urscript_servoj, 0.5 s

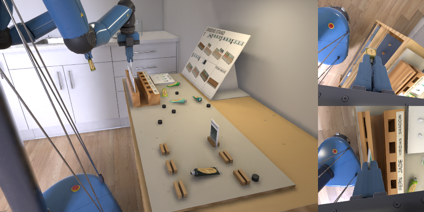R joints -35 14 96 5 -103 143, 450 62 155, 6 14 -99, 96 -29 1, 3. L joints 10 -24 136 4 -103 -99, 308 242 160, 17 -4 -99, 99 0 17, 8. Torso joints 778. Base. Camera -3 -861 387, 50 75 -43, 83 -56 -3
servoj([-0.6033, 0.2466, 1.6830, 0.0846, -1.8042, 2.4918]) # right
rq_move(248) # right
servoj([0.1757, -0.4207, 2.3757, 0.0668, -1.7956, -1.7307]) # left
rq_move(234) # left
set_torso([0.778])
set_base([0.000, 0.000, 0.0000])

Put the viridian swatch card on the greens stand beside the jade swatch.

servoj([-0.6299, 0.2560, 1.6460, 0.0869, -1.7680, 2.6000]) # right
rq_move(243) # right
servoj([0.1770, -0.4209, 2.3760, 0.0677, -1.7953, -1.7316]) # left
rq_move(255) # left
set_base([0.000, 0.000, -0.0001])
